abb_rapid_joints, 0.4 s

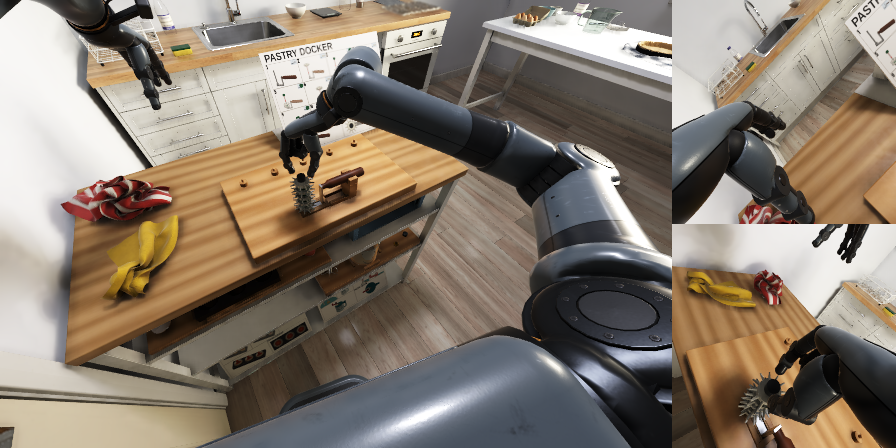R joints 54 61 -41 114 85 -67 15, 561 -84 164, -14 11 -98, 68 73 -1, 15, tips 17 24 124, 25 68 125, 6 44 74, -13 40 66. L joints 95 46 -71 43 -97 68 -162, 770 174 280, 0 0 -100, -100 0 0, 96, tips 17 13 122, 29 -106 123, 6 -107 125, -18 -107 121. Torso joints 655. Camera 122 -23 522, 58 -19 -79, -31 -95 0
T_ROB_R: MoveAbsJ [54.0,60.7,-41.3,114.2,84.7,-67.0,15.2], vmax, fine, tool0;
T_ROB_R: g_MoveTo 15.1;
T_ROB_R: Set_thumb [16.7,24.4,123.6];
T_ROB_R: Set_index [25.4,68.1,124.9];
T_ROB_R: Set_middle [5.6,43.8,73.8];
T_ROB_R: Set_ring [-13.1,40.3,65.5];
T_ROB_L: MoveAbsJ [95.0,46.2,-70.9,42.7,-96.9,67.9,-162.1], vmax, fine, tool0;
T_ROB_L: g_MoveTo 96.0;
T_ROB_L: Set_thumb [16.9,12.6,122.0];
T_ROB_L: Set_index [29.1,-106.0,123.5];
T_ROB_L: Set_middle [5.6,-106.9,124.6];
T_ROB_L: Set_ring [-18.0,-107.0,121.0];
Set_torso [654.8];

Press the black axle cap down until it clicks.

T_ROB_R: MoveAbsJ [51.4,64.1,-39.1,116.8,86.6,-66.7,14.2], vmax, fine, tool0;
T_ROB_R: g_MoveTo 15.4;
T_ROB_R: Set_thumb [16.8,24.1,123.6];
T_ROB_R: Set_index [25.0,68.2,124.9];
T_ROB_R: Set_middle [5.6,43.8,74.1];
T_ROB_R: Set_ring [-13.1,40.3,66.5];
T_ROB_L: MoveAbsJ [94.9,46.1,-70.9,42.3,-96.8,67.9,-162.3], vmax, fine, tool0;
